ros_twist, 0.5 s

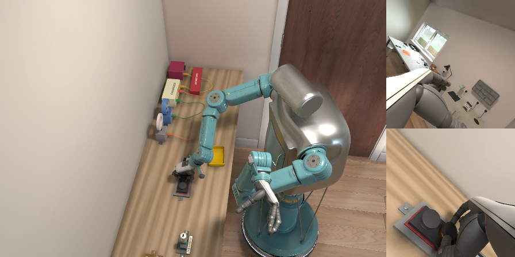R 565 -55 39, 0 0 -100, 94 -34 0, 16, tips 17 25 107, 18 67 108, 7 45 63. L 394 482 561, 74 66 -15, 66 -75 -4, 96, tips 15 12 123, 21 -106 124, 4 -106 125. Base. Camera 634 1013 1691, -8 -64 -77, -98 17 -4

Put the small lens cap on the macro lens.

right_twist: {linear: {x: 0.001, y: -0.002, z: -0.019}, angular: {x: 0.00, y: 0.00, z: 0.00}}
right_gripper: {position: 0.001}
right_thumb: {thumb_x: 0.000, thumb_y: 0.000, thumb_z: 0.000}
right_index: {index_x: 0.000, index_y: 0.000, index_z: 0.000}
right_middle: {middle_x: 0.000, middle_y: 0.000, middle_z: 0.000}
left_twist: {linear: {x: 0.000, y: 0.000, z: 0.000}, angular: {x: 0.00, y: 0.00, z: 0.00}}
left_gripper: {position: 0.096}
left_thumb: {thumb_x: 0.000, thumb_y: 0.000, thumb_z: 0.000}
left_index: {index_x: 0.000, index_y: 0.000, index_z: 0.000}
left_middle: {middle_x: 0.000, middle_y: 0.000, middle_z: 0.000}
cmd_vel: {linear: {x: 0.000, y: 0.000}, angular: {z: 0.000}}
